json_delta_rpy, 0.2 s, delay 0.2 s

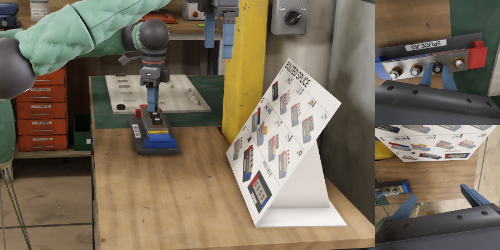R 604 -713 332, 0 0 -100, 0 -100 0, 110. L 562 -291 81, 0 1 -100, 47 88 1, 23. Camera 164 -1978 581, 27 91 -30, 96 -28 3

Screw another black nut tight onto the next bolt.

{"left": {"position": {"x": 0.4, "y": 0.2, "z": 0.0}, "rotation": {"roll": 0.4, "pitch": -0.1, "yaw": -20.2}, "grip": 0.00}}
